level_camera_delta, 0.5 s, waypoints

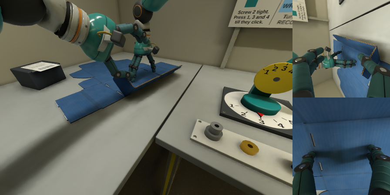R -13 207 501, -1 100 0, -70 0 -72, 126, tips 0 -76 145, 12 74 147, -12 74 146. L -32 88 333, 59 50 63, -34 86 -38, 86, tips 0 51 146, 12 -52 147, -12 -52 147. Base. Head -46 35. Camera 1043, 0 57 82, 100 0 0

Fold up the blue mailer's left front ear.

R504514497499501499491t500507503i500494502m500497502 L444510552501500501504t500504500i500500500m500500500 B500500500
